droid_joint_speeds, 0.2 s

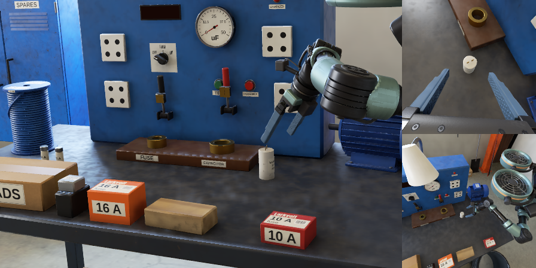R joints 2 104 81 117 100 69 -53, 267 -443 125, 18 -54 -82, -95 -31 0, 80. Torso joints 431. Camera 969 866 541, -34 -90 -27, -93 37 -5

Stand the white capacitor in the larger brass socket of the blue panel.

[0.09, -0.05, 0.12, -0.06, 0.11, -0.05, -0.02, 0.05, 0.000]
